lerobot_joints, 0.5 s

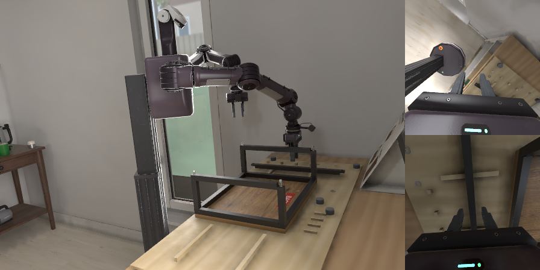R joints 87 1 -123 50 -62 18 -4, 589 -55 89, 0 0 -100, -52 -86 0, 42. L joints 126 57 -123 130 -77 13 69, 371 230 270, -1 0 -100, 100 0 -1, 34. Torso joints 857. Base. Camera 182 -1595 564, -1 98 -21, 100 -1 -9
{"right_j1.pos": 87.4, "right_j2.pos": 0.9, "right_j3.pos": -123.1, "right_j4.pos": 50.0, "right_j5.pos": -61.7, "right_j6.pos": 18.5, "right_j7.pos": -4.3, "right_grip.pos": 38, "left_j1.pos": 126.4, "left_j2.pos": 57.3, "left_j3.pos": -123.3, "left_j4.pos": 130.4, "left_j5.pos": -76.5, "left_j6.pos": 13.2, "left_j7.pos": 69.2, "left_grip.pos": 30, "t1.pos": 857.4, "forward.pos": 0.0, "left.pos": 0.0, "turn_left.pos": 0.0}

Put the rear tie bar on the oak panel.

{"right_j1.pos": 85.8, "right_j2.pos": -0.3, "right_j3.pos": -123.8, "right_j4.pos": 47.7, "right_j5.pos": -60.8, "right_j6.pos": 18.4, "right_j7.pos": -4.8, "right_grip.pos": 38, "left_j1.pos": 126.3, "left_j2.pos": 57.3, "left_j3.pos": -123.3, "left_j4.pos": 130.4, "left_j5.pos": -76.5, "left_j6.pos": 13.2, "left_j7.pos": 69.1, "left_grip.pos": 30, "t1.pos": 857.4, "forward.pos": 0.0, "left.pos": 0.0, "turn_left.pos": 0.0}
